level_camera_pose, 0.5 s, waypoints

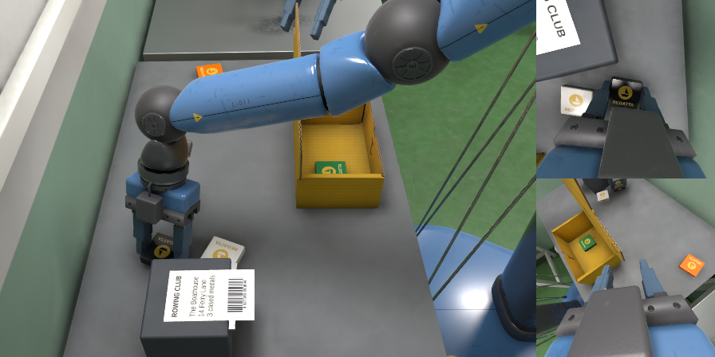R 56 545 897, -36 66 -66, -88 0 47, 50. L -165 679 498, -11 95 -28, -92 0 38, 53. Base. Camera 1504, -1 73 69, 100 1 0
R514636474464566434412500547050 L459670375489595472408500538053 B500500500

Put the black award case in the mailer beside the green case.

L494647372488598485432502573048
